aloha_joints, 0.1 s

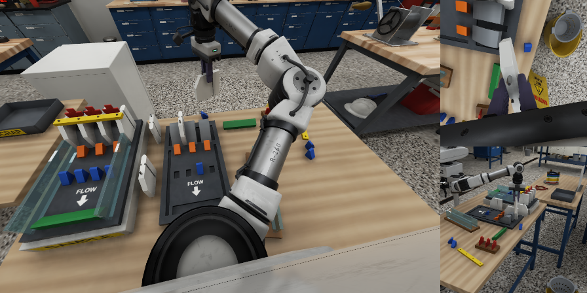R joints 47 109 -74 75 -75 109 -81, 796 -67 235, 1 0 -100, 91 42 1, 16. Torso joints 523. Base. Head -10 52. Camera 244 -14 508, 61 -11 -78, -18 -98 0
[0.819, 1.900, -1.290, 1.311, -1.313, 1.908, -1.419, 0.14, 0.523, 0.000, 0.000, 0.000, -0.182, 0.899]

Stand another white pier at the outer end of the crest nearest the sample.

[0.789, 1.921, -1.282, 1.435, -1.247, 1.885, -1.589, 0.00, 0.524, 0.000, 0.000, 0.000, -0.182, 0.899]
